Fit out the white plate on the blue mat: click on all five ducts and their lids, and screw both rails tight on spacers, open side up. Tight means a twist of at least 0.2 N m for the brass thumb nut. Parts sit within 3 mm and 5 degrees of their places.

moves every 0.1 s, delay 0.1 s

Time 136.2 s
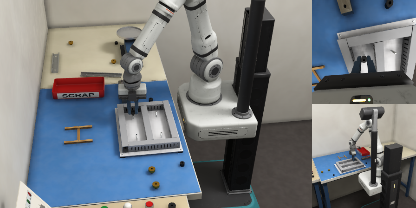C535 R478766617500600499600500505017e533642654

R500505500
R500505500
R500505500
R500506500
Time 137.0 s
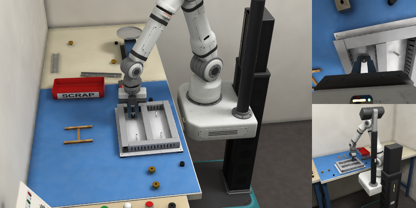C535 R478771617500600499600501505017e530643652

R500505500
hold
R500501500
hold
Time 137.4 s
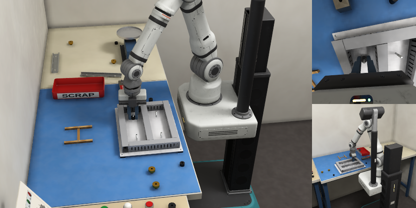C535 R478773617500600499600500505017e528643651

hold
R500501500500500500510
R500501500500500500508
hold
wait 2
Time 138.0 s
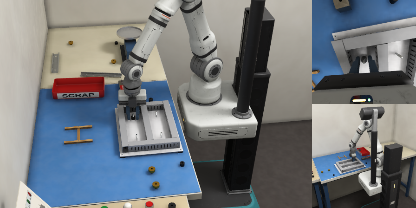C535 R477773617500600499600500505025e528644651

hold
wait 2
R500481501
R501464499
R505457494500499500500
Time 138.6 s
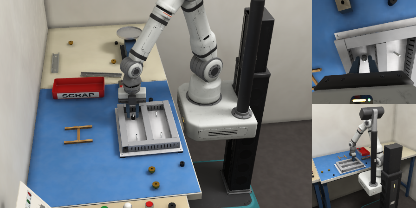C535 R477768617500600499600500505025e530643652

R511462485501497500509
R521470468501495500500
R532478453500493500500
R538487445500491500500
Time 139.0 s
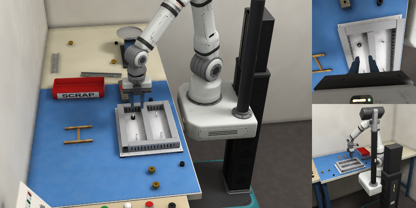C535 R486752605499600500599501512034e543640656

R539493444500490499500
R539498443499490499500
R540503442499490499500
R540507442500489500500
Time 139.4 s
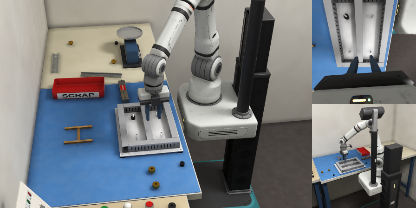C535 R501750584500600500597501524034e544640651

R540510443500489500500
R539515444499490499500
R537521447499492499500
R529529457499493500500
